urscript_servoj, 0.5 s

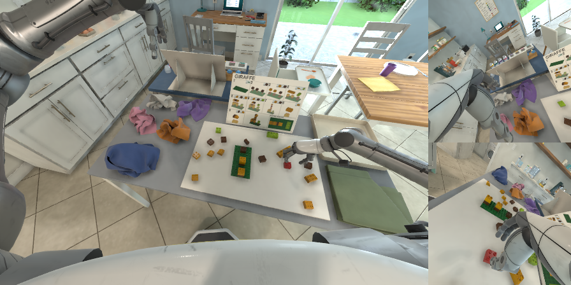R joints 4 74 -24 114 95 -50 -49, 459 -408 96, 0 1 -100, 39 92 1, 47, tips 14 19 133, 26 82 135, 7 83 135, -11 43 72. L joints 82 51 -50 108 64 -97 68, 688 139 515, 0 0 -100, -100 0 0, 104, tips 9 10 133, 25 -112 135, 6 -113 135, -11 -113 131. Torso joints 795. Base. Camera 129 -6 724, 59 -4 -80, -6 -100 0
servoj([0.0617, 1.3001, -0.4218, 1.9907, 1.6551, -0.8708, -0.8517]) # right
rq_move(140) # right
set_thumb([0.014, 0.019, 0.133]) # right
set_index([0.026, 0.082, 0.135]) # right
set_middle([0.007, 0.083, 0.135]) # right
set_ring([-0.011, 0.043, 0.072]) # right
servoj([1.4302, 0.8906, -0.8741, 1.8933, 1.1150, -1.6955, 1.1815]) # left
rq_move(0) # left
set_thumb([0.009, 0.010, 0.133]) # left
set_index([0.025, -0.112, 0.135]) # left
set_middle([0.006, -0.113, 0.135]) # left
set_ring([-0.011, -0.113, 0.131]) # left
set_torso([0.795])
set_base([0.000, 0.000, 0.0000])

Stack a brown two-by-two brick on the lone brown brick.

servoj([0.0490, 1.2720, -0.3508, 1.6720, 1.8433, -0.9740, -1.1723]) # right
rq_move(139) # right
set_thumb([0.014, 0.019, 0.134]) # right
set_index([0.026, 0.083, 0.135]) # right
servoj([1.4295, 0.8917, -0.8739, 1.8938, 1.1152, -1.6953, 1.1808]) # left
set_base([0.000, 0.000, -0.0001])
